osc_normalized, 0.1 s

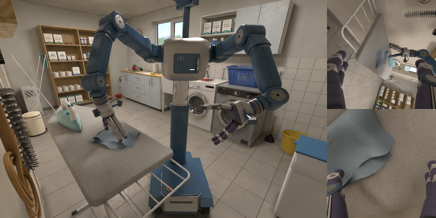R 552 -366 962, -5 20 -98, 73 68 10, 126, tips 0 -81 143, 12 89 139, -12 89 139. L 650 36 1052, 5 -91 -40, 1 -40 91, 126, tips 0 76 146, 12 -74 147, -12 -74 147. Camera 1152 -136 1296, -94 -1 -34, -1 100 0

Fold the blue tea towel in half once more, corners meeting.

[-0.002, -0.002, 0.003, 0.000, 0.000, 0.000, -1.00, 0.000, 0.000, 0.000, 0.000, 0.000, 0.000, 0.000, 0.000, 0.000, 0.000, 0.000, 0.000, 0.000, 0.000, 0.000, -1.00, 0.000, 0.000, 0.000, 0.000, 0.000, 0.000, 0.000, 0.000, 0.000]
